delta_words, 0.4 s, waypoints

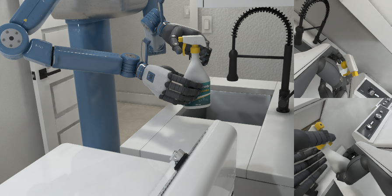R 160 355 1163, 94 33 7, 8 1 -100, 50, tips 21 30 176, 29 100 178, 6 101 178, -18 101 173, -39 97 155. L 146 232 1166, 0 35 -94, -98 -20 -8, 68, tips 21 -23 176, 30 -111 178, 6 -114 177, -18 -124 173, -39 -113 156. Camera 537, -2 32 95, 100 5 0

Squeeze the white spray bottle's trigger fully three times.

R left 1 up 1 tipaway 0 close 15t502530492i500484496m501490497r500495499l500500500 L right 0 tipaway 0 open 2t501503500i500499500m500502500r500504500l500498500
